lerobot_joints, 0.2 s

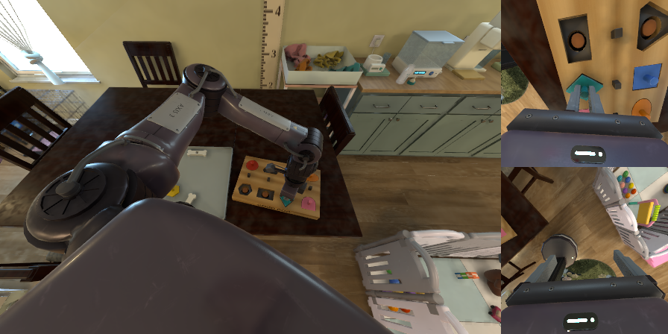R joints -15 131 8 108 -66 34 123, 431 -410 300, 0 0 -100, 0 -100 0, 110. L joints 88 26 -111 100 -69 -6 80, 432 83 62, 0 0 -100, 99 12 0, 15. Torso joints 884. Base. Head 35 55. Camera 116 39 669, 47 33 -82, 57 -82 0
{"right_j1.pos": -14.7, "right_j2.pos": 131.2, "right_j3.pos": 8.0, "right_j4.pos": 107.5, "right_j5.pos": -66.1, "right_j6.pos": 34.2, "right_j7.pos": 123.5, "right_grip.pos": 100, "left_j1.pos": 88.0, "left_j2.pos": 25.6, "left_j3.pos": -110.9, "left_j4.pos": 99.8, "left_j5.pos": -68.7, "left_j6.pos": -5.7, "left_j7.pos": 80.1, "left_grip.pos": 13, "t1.pos": 883.6, "forward.pos": 0.0, "left.pos": 0.0, "turn_left.pos": 0.0, "pan.pos": 34.7, "tilt.pos": 55.0}

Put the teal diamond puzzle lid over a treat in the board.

{"right_j1.pos": -14.7, "right_j2.pos": 131.2, "right_j3.pos": 8.0, "right_j4.pos": 107.5, "right_j5.pos": -66.1, "right_j6.pos": 34.2, "right_j7.pos": 123.5, "right_grip.pos": 100, "left_j1.pos": 87.6, "left_j2.pos": 25.6, "left_j3.pos": -111.2, "left_j4.pos": 99.4, "left_j5.pos": -68.3, "left_j6.pos": -6.0, "left_j7.pos": 79.7, "left_grip.pos": 10, "t1.pos": 883.6, "forward.pos": 0.0, "left.pos": -0.1, "turn_left.pos": 0.0, "pan.pos": 34.6, "tilt.pos": 55.0}
